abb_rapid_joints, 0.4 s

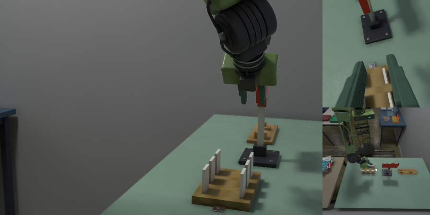R joints 13 64 86 65 49 -138, 1002 -42 199, 21 66 -72, 95 -30 0, 30. Torso joints 901. Base. Camera 825 -1015 365, -4 98 -18, 100 4 0
MoveAbsJ [12.7,63.7,85.6,65.3,49.4,-138.3], vmax, fine, tool0;
g_MoveTo 30.2;
Set_torso [900.8];
Set_base [0.0,0.0,0.0];

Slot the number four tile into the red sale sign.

MoveAbsJ [15.3,68.9,83.8,65.2,48.2,-142.3], vmax, fine, tool0;
